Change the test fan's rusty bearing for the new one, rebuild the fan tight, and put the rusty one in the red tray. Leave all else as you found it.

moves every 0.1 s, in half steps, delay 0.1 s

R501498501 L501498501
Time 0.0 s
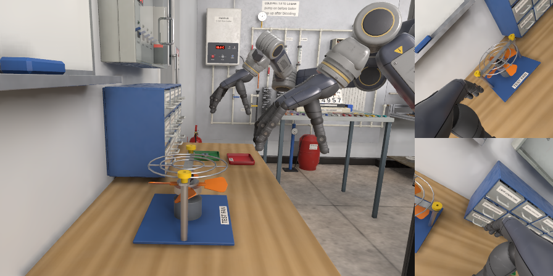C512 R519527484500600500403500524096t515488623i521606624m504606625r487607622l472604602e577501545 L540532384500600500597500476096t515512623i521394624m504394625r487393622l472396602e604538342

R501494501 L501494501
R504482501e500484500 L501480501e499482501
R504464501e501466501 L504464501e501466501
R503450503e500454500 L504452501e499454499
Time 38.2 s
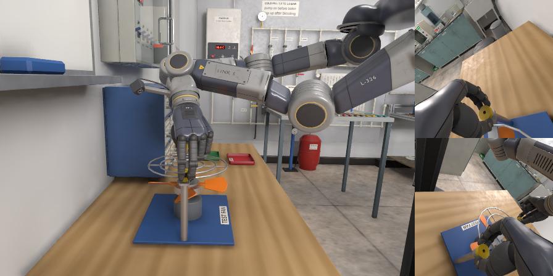C512 R489549452500600500552500415020t516529624i523563625m507566625r490543556l478541551e543493499 L488549393500600500473500596021t515471624i525436625m506435625r490457556l478459551e556515404

R503500500501552499500t500497500i500502500m500502500e530512559 L501498501500552500500t500502500i500498500m500498500
R503500500501586501500t500496500i500503500m500503500 L501500501501586501500t500503500i500497500m500497500
R506498500500602500500t500495500i500504500m500503500 L504500501500600500500t500505500i500496500m500496500
R503496497499604501500i500505500m499502499r500500503l501498503e560516582 L504498501499602501500i499496500r500502503l501502503e560570471
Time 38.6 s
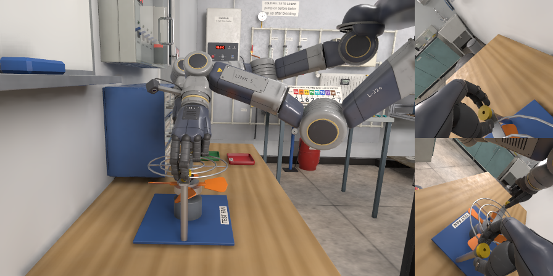C512 R489549453500600501501501400029t515525624i524567625m507571626r490543556l478541551e553498515 L488549393500600501527499596028t515474624i525432625m506431625r490457556l478459551e566528401

R500498494499600501500i500505500m499501499r500499504l500498505 L501498499499598501500r500502506l501502505
R500498494499588501500r500498507l500499504 L503498497500586500500r500501504l500501504
R503498494499580501500i500501500m500499500r500499504l500500502 L503498497500578500500r500500502l500500502
R503496497499576501500i500499500r500500503l500500502 L503500497500576500500r500500502l500500502
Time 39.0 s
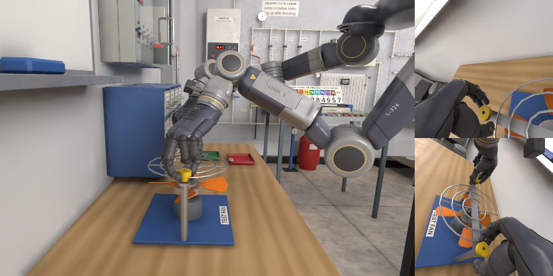C512 R489549452500600501439501421034t515523624i524572625m506572625r490541562l478540555e561496526 L488549393500600500581500559033t515477624i524430625m506429625r490459561l478460555e576538394

R503496497497576500500r500500502 L504500498499576501500
R501498496499576499500r500500502 L504498498499574501500r500500502
R501500496500578500500l501500502 L503500497500576500500r500500502l501500502
R500500497501584501500r500499501 L503500497501584499500r500500502
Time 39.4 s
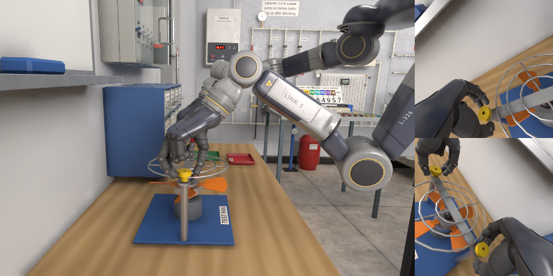C512 R489549452501600500406501466033t515523624i524571625m506571625r490541565l478539557e560495525 L489549393500600500600500506033t515477624i524430625m506429625r490459563l478461558e578542387

R497498497501592501500r500499501 L503500497500592500500r500500502
R497498497500602500500r500499501l500500501e450516428 L503498497500600500500r500500502l500500501
R499498499500614500500e444510411 L503498497500610500500
R500498500500620500500 L503498497501618501500
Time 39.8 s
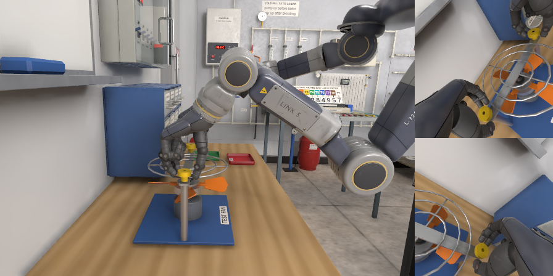C512 R488549452500600499408500540033t515523624i524571625m506571625r490540566l479539559e550498511 L489549393500600499577499437033t515477624i524430625m506429625r490459566l478461559e571539381

R501500499500620500500e453512387 L501500499501620501500
R503500500501620499500 L503498500500620500500
R503500503501620499500e470502386 L503498500500620500500t500499500m500502500
R506502503500616497500t500503500i500496500m500496500e473478398 L503498497500616500500t500496500i500504500m500505500
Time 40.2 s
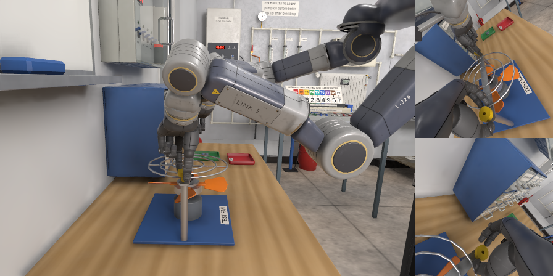C512 R488549452499600500474500596033t515523624i524571625m506571625r490540566l478539559e542500488 L489549393500600500498500400033t515477624i524430625m506429625r490459566l478461559e554526373

R504500501500610497500e476444412 L501498499500610500500m500505500
R503496500500578500500t500503500i500496500m500496500e484446438 L503498500500576500500t500496500i500504500m500505500
Rt500498500i500496500m500496500 L504498498t500497500i500504500m500504500
R503498503500474500500t500499500i500499500m500499500 L506498500500476500500t500497500m500501499
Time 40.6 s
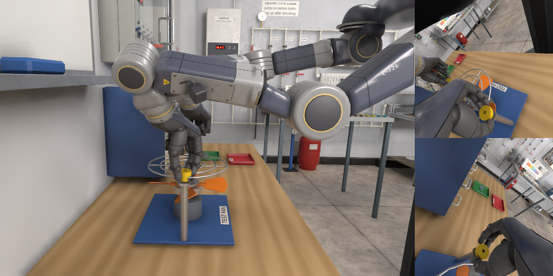C512 R488549452500600500529500596026t515525624i524566625m506566625r490540566l478539559e539491476 L488549392500600500446500416024t515473624i524434625m506434626r490459566l478461559e545512371

R504498501500426500500t500508498i500497499m500497499r500500499 L504498501500426500500t500495499i500502499m500504498
R503498500500398500500t501520495i499493498m500493497r500500497l500500498e508492582 L504500501500396500500t502484495i499506498m500508496r500500497l501500498
R503500500500386500500t502528491i498488496m500488495l501500497 L506500503500386500500t504479493i499508497m500510496
R504498501500382500500r500500497e521478600 L504500504500384500500t505478492i498509497m500511496r500500497l501499497
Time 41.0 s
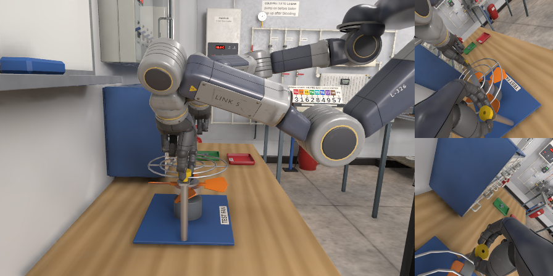C512 R488549451500600500462500592021t516529623i524564624m506564624r490540563l479539557e541490492 L489549392500600500511500401021t513471624i524435625m506435625r490459564l479461558e557529374

R504498501500382500500i498488496m499488495r500500497l501501498 L504498504500382500500t505476492i498511497m499513496r500500497
R504498501500382500500r500500497l501501498e541480602 L503498506500380500500t506476491m499513495l501500498
R504500501500382500500r500500497l500500498e550478599 L503500506500380500500i498512496r500500497l500500498
R504500501499388501500i498487496r500500497l500500498 L502500504500388500500l500500498
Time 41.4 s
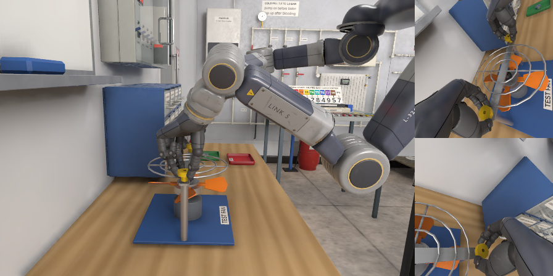C512 R489549451500600501404500529019t517530623i523564625m505564624r490540560l479540555e549485514 L489549392500600500584500446020t514470624i523435625m506436625r490459561l479460555e573540380

R504498501497400500500e549482571 L502498504500402500500t505477492m500512495r500499497l500500498
R504500501499410499500t500522492r500501498l500501498e534472546 L502498504500412500500
R504500501500420500500 L502498504499422501500t504479493i499511497m500511496r500499497l500499498
R504500501497430500500 L502498504499430501500
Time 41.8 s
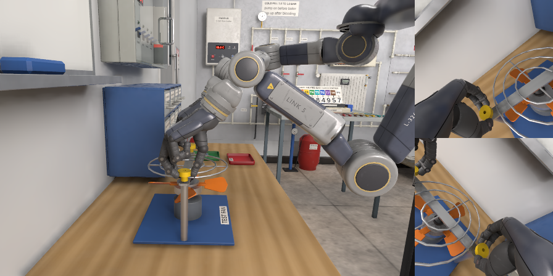C512 R489549451500600501408500461019t517531623i524565625m505565624r490541558l479541552e557480525 L489549392500600501599500511020t515470624i523435625m506436625r490459558l478460553e578542386

R503500503497436500500t499522492m501487495r499501499l500501499 L500498506499434499500
R501498501499436499500 L499500504499436499500t503480493i499510497m500510496r500499499l500499499
R501498501500434500500 L499500504499434499500t503481493m500509496
R503498500500432500500t500521492m500486494r500501499l500500499 L500498503499432499500t503481494i499509498r500499499
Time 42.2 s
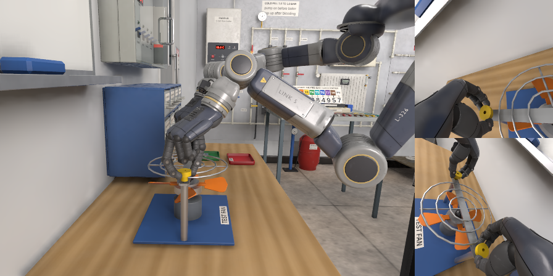C512 R489549452499600500437500422019t516531623i524565625m505565625r490542557l478542552e559486527 L488549393500600501582500558020t515471624i524436625m506436625r490458556l478458551e576539392

R503498500499430499500e488566469 L500498503500432500500t503482494i498508497
R501498501500422497500e476568450 L500500503500422500500t503480493i498509497
R503500503501408499500 L500500503500406497500t503480494
R503500503501396499500 L499498501500398497500t504477492i499511497m499510496
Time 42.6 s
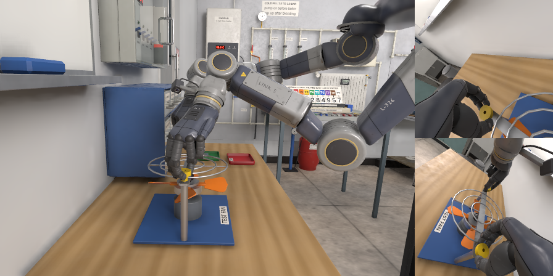C512 R489549452500600500491500400019t514531623i524564625m505565625r490542556l478542551e554497517 L488549393499600501535499594020t515471624i523435625m506436625r490457556l478458551e567530399

R500500503501394499500 L500498500499398499500t504475491i498512496m499511495
R501498501500406500500 L500498500500408500500e440410526
R503494500500444500500 L500494500500444500500i498512496m500511496
R504490501 L501490501e485468510
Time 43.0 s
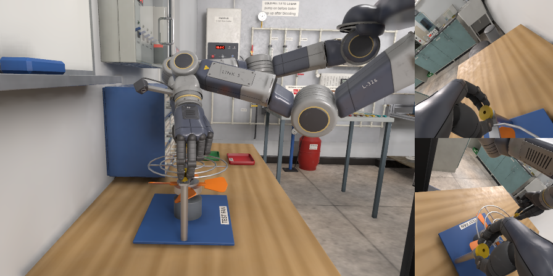C512 R489549452500600500552500415019t514530623i524564625m505565625r490542556l478542551e543493499 L488549393499600500473500596020t515471624i523435625m505437624r490457556l478458551e557515405

R504490501 L501490501
hold
hold
R503496500500502500500 L501496499t503478492i499512496m500510496
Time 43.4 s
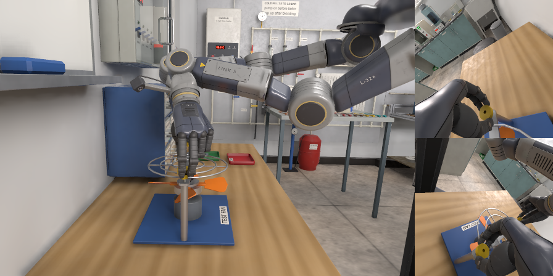C512 R489548452500600500553500415019t514530623i524564625m505565625r490542556l478542551e543492498 L488548393499600500472500596020t515470624i523435625m506436625r490457556l478458551e556514406

R503482500500512500500 L503480497500510500500
R506468503500528500500 L505466494500522500500e513506512
R512466511501552501500 L515468484500542500500e536528523
R518476519500574500500e555512599 L525482471500560500500t502482494i498509497m500508497e557550521
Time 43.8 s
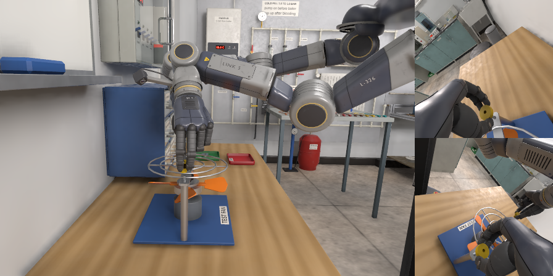C512 R489543454500600501534501406019t514530623i524564625m505565625r490542556l478542551e547493508 L489543391499600501489499599020t516470624i524435625m506436625r490457556l478458551e560517408

R523490528500586500500e571518603 L529504461499570499500t502485496i498508498m500506498e566570499
R528502532500590500500t503522492r500501500e582520594 L528524458497572500500t502483494i498509497m500507497e567578475
R526512528499590501500e580518578 L524540463499574501500t502480493i498511497m500509497
R523520522499588501500e571508562 L519546471500576500500t502478492
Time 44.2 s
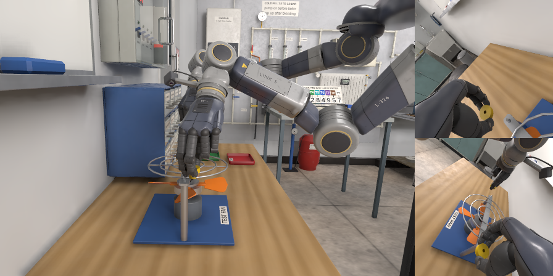C512 R494543461500600501469501405019t515530623i524564625m505565624r490543556l478542551e564496529 L494547383500600500542500591020t516470624i523435625m506436625r490457556l478458551e575533405

R520528519499586499500e556500545 L515548476500574500500t502476492i499513496m499511496
R519532518499586499500e547520525 L512548481500574500500t502476491m499512495e555552439
R517536516500586500500e537538510 L512552481500572500500
R515540514500584500500 L512556481500572500500t502479493i498512496m500510496
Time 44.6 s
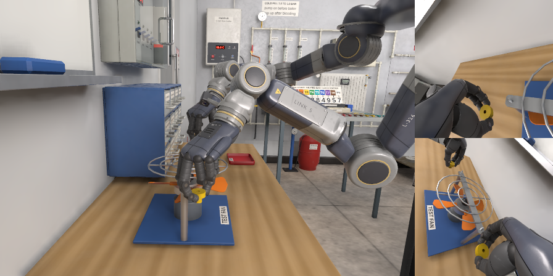C512 R498550465500600500418500443019t515530623i524564625m505565624r490543556l478542551e575500535 L497558379500600500584500555019t516470623i524435625m506436625r490457556l478458551e588545392

R512554514500574500500 L512558484500574500500
R509568514500560500500 L512560484501574501500t502481493i498511496m500509496
R506586508501538501500e515558478 L509554484501572501500t501481494i498511497
R504600504e515550478 L508550486501566501500t501482494i498510497m500508497
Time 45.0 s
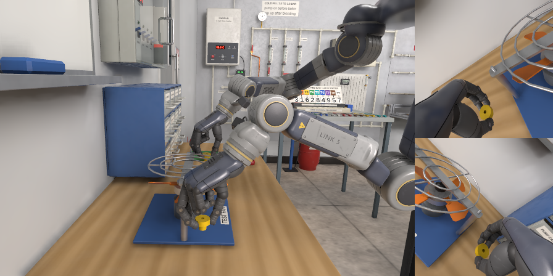C512 R500565468500600500401500483019t515530623i524564625m505565624r490543556l478542551e579512532 L499571376500600500600500503020t516470624i524435625m506436625r490457556l478458551e596549382

R503588500t501520494i498488496m501488496e514540483 L507546490500546500500t502480493i498511496m500509496
R501564501t502523492i498487495m501487494e510528487 L507546493500522500500
R501542501t502521493i498488496m500488495e507518490 L506540497
R503532500t501515496i498492498m500492497e505514491 L504532498t502477492i498512497m500511496
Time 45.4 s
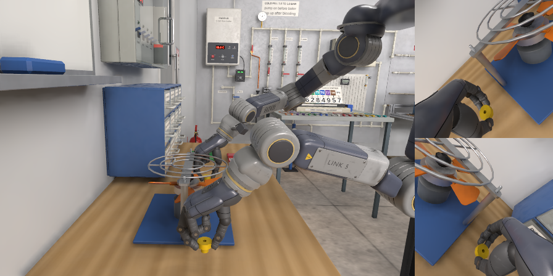C512 R500581468500600500401500484020t515529624i524563624m506564624r490543556l478542551e581519529 L500581374500600500598500481020t515470624i524435624m506436625r490457556l478458551e598550379

R501526499e503512491 L501528499t502476491i498513496
R500524500e501510493 L501526499
R501516499e501506496 L503516500t502477492
hold
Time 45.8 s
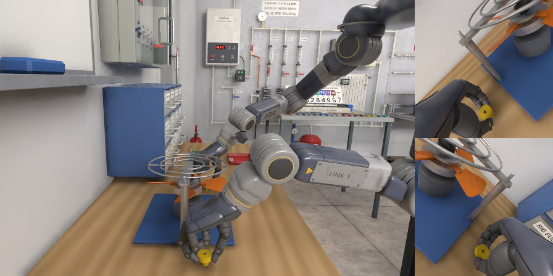C512 R500586468500600500401500484021t515528624i523563625m506564625r490543556l478542551e582521527 L500586374500600500598500482020t515470623i524435625m507436625r490457556l478458551e600551379

Rt502517495i499491497 Lt502479492i498512496
Rt502521493i499489496m500490496 L500500500t502479493i498511497m499510496
Rt502518495i499491497m500491497 Lt502483495i499509498m499508497
R501500499500498500500t501507498i499497499m500496499 Lt501493498i500504499m500503499
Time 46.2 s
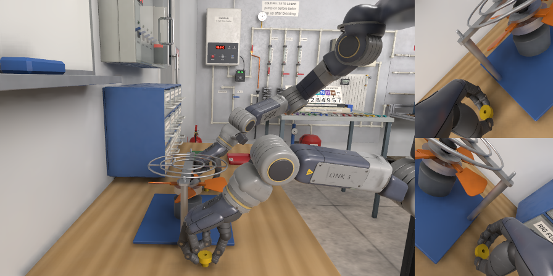C512 R500586468500600500401500484020t515529624i524563625m506564624r490543556l478542551e582521527 L500586374500600500598500482020t515470624i524435625m506436625r490457556l478458551e600551379

R500500500500496500500t500499500i499501500m500501500 L501500499500496500500t500501500i500500499m501500500
Rt500498500i499502500m500502500 Lt500502500i500498500m501498500
Rt500497500i500503500m500503500 Lt500502500i500497500m500497500
Rt500496500i500504500m500504500 Lt500503500i500496500m500496500
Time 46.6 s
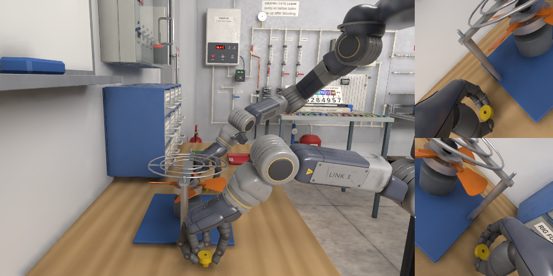C512 R500586468500600500402500482025t515526624i523566625m506566625r490543556l478542551e581520527 L500586374500600500599500483025t515473624i524433625m507434625r490457556l478458551e600551379

Rt500495500i500506500m500505500r500498503l500499503 Lt500506500i500494500m500493500r500500503l501502502
Rt500497500r500497504 Li500497501m500495500r500501504l500501503
Rr500498506l501498506 Lr500502507l501502506
R504480498m500501500l501499504 L503482500l500500504
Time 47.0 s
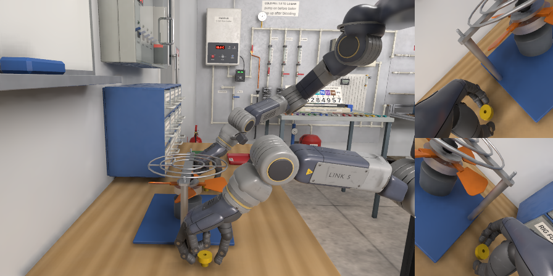C512 R500586468500600500402500482035t515522624i523571625m506571625r490540560l478540554e581520527 L500586374500600500599500483036t515478624i524428626m507428625r490459560l478460554e600551379

R504460498i500501501l500500503 L503460500r500500504l500500502
R501452501r500500502l500500502 L501452499t500500501r500500502l500500502
R500456500r500500502 L501456499i500499500r500500502
R501472499r500500502 L500472500
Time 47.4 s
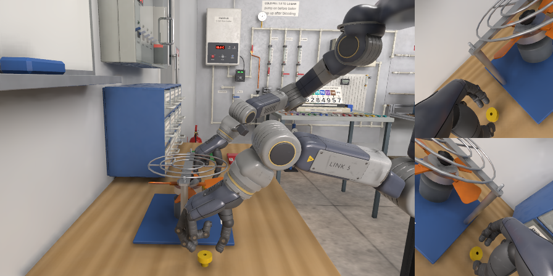C512 R500577468500600500402500482036t514522624i523573626m506572625r490540564l478540558e581517529 L500577374500600500599500483036t515479624i524428626m507428625r490459564l478460558e598550380

Rr500500502l501500501 L500488500r500500502l501500501
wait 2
Rl500499501 Ll500501501
hold
R500498497 L501500499
L500502497
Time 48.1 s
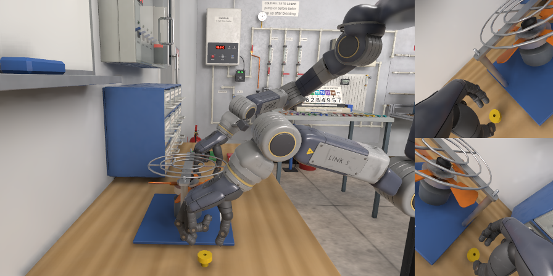C512 R500576468500600500402500482036t514521624i523573626m506572625r490540566l479539560e581517530 L500576374500600500599500483036t515479625i524427626m507428625r490459566l479461560e597550380

hold
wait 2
L503498500
Lt500506501i499493501m499508496
Lt500517501i496481501m498519482
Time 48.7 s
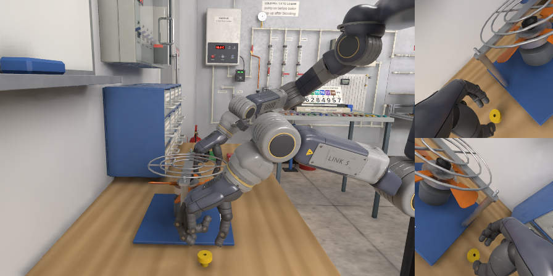C512 R500576468500600500402500482036t514521624i523573626m506572625r490540566l479539560e580517530 L500576374500600500599500483037t515480625i524426626m507430624r490459566l479461560e597550380

Lt500527499i494472499m499527464
Lt500527498i493475497m500519458
Lm501508473
Li497495498m501501486
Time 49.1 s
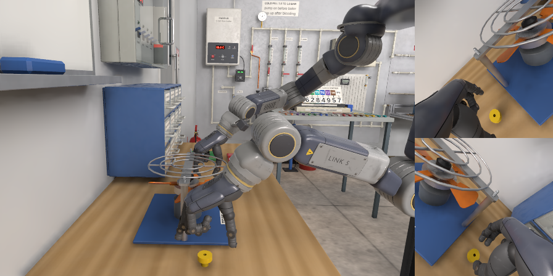C512 R500576468500600500402500482036t514521624i523573626m506572625r490540566l479539560e580517530 L500576374500600500599500483069t515510624i517396624m506456580r490459566l479461560e597550380

Lm501500494
hold
hold
Rt500497501i500504501m500498499
Rt500487502i498514502m499484489
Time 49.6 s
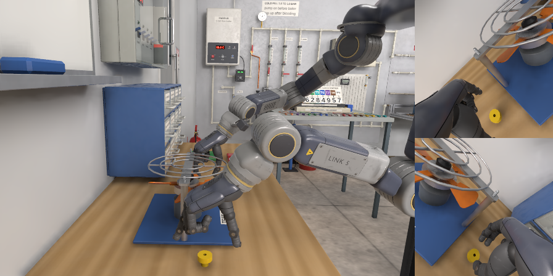C512 R500576468500600500402500482036t514521624i523573626m506572625r490540566l479539560e580517530 L500576374500600500599500483071t515512623i515396624m507456574r490459566l479461560e597550380

Rt500476501i495525500m499476472
Rt501472498i493527497m500476457
Rt501479497i494518496m501488463
Ri498508498m501497480
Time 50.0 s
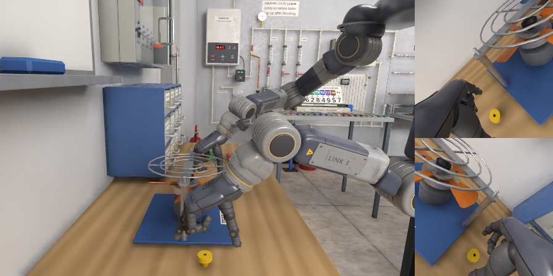C512 R500576468500600500402500482063t515495625i518601625m505544587r490540566l479539560e580517530 L500576374500600500599500483071t515512623i515396624m507456574r490459566l479461560e597550380

Ri499502499m501500493
hold
hold
hold
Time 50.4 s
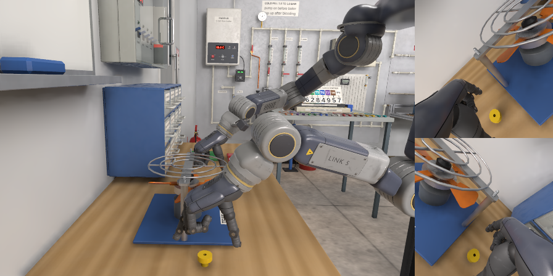C512 R500576468500600500402500482071t515488623i516605624m506543575r490540566l479539560e580517530 L500576374500600500599500483071t515512623i515396624m507456574r490459566l479461560e597550380

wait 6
R500474500500502500500t500512502i500487502e493486507 L500472500500498500500t500489501i500507501
R500446500500506500500t500516501i499482498e488476510 L499442504500494500500t500484500i500512501
R501418499500508500500t500515498i500484496e483466512 L492414514500490500500t500485498i500511501
R501400496500510500500t500510492i500487485e475460509 L487398526500490500500t500489492i500506498
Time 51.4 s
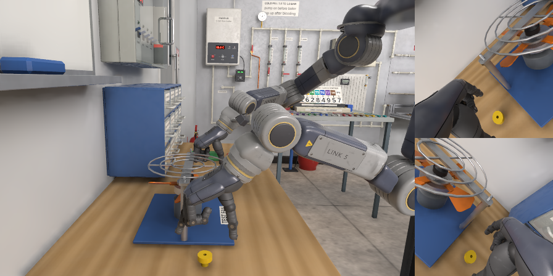C512 R500568468500600500401500485051t515501625i515589624m506543575r490540566l479539560e578512531 L500568375500600500599500486053t515499624i515407627m507456574r490459566l479461560e592548383

R488394481500514500500t500511485i501489485e453458494 L480392536500488500500t501488485i500508490
R473404461500514500500t500510485i501490489e433460475 L474400545500486500500t501490486i500510485
R459432439500514500500t501510490i501497496e417466451 L465428560500488500500t501490490i501510484
R450464428500514500500t500505495i500497499e417476436 L460462569500490500500t500494496i501509491
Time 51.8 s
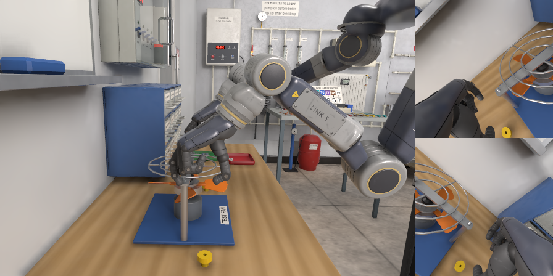C512 R496547462500600500400500495029t516515609i516575608m506543575r490540566l479539560e565504527 L494546383500600500600500496032t517485609i515419614m507456574r490459566l479461560e579541391

R462498442 L470502552500494500500t500493498i500501502r500500499l500500499
R479522467500504500500t500502499 L485530527t500499500i500501499l500499500
R494520486t501506499i501494498m500500497r500500498l500501498 L497526509t500498499i501505497
Rt500501500i500498499m500500499r500500501l500501500 L501508501t500494498i502512493m500500497r500500498l500499498
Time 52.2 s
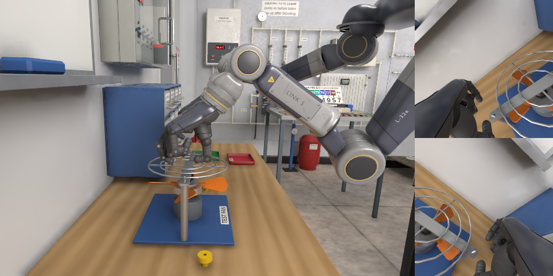C512 R489548452501600500400501500024t516520606i516573607m506543574r490540566l479539560e558504518 L488548393500600500600500499023t517478606i516424609m507456574r490459566l478461559e578540393

R503500500t501505500i501495499m500500498r500500499l500501499 Lt500501500i500501499m499500500r500500501l501500500
Rt500498501i499503502m500500502r500500501l500500501
R501504499 L501502499500498500500i499495502m500500502
R501520499 L501520499
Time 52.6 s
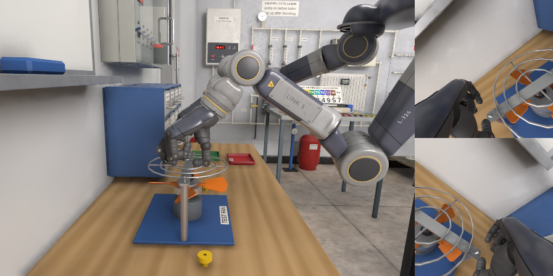C512 R489548451500600500400500500020t517522606i517571607m506543574r490540565l478539559e558504518 L488548393500600500600500500022t517478606i517427607m506456574r490459566l479461559e578540393

R503538500i500502500 L503538500
R503542500 L503542500
R500536500501500501500t501504500i501495500e506512500 L501536499t500496500i500504500
R501524499t501505500 L501524499t501495500i501505500
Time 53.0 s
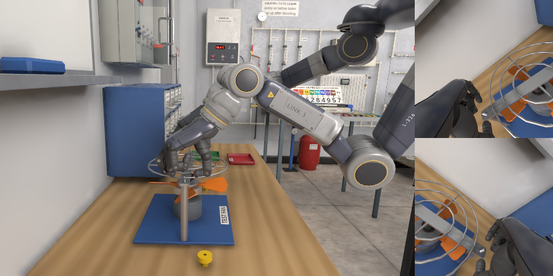C512 R489556451500600500400500500023t516521607i517573608m506543575r490540566l478539560e559508518 L488556393500600500600500500023t517479606i517427607m506456574r490459566l479461560e582543391

R501512499i500495500 L503512500i501505500
Rt500503500i500495500 L503504500i500505500
Ri501495500 L503502500t500499500i500505500
Rt500502500i501495500 Lt500498500i501505500
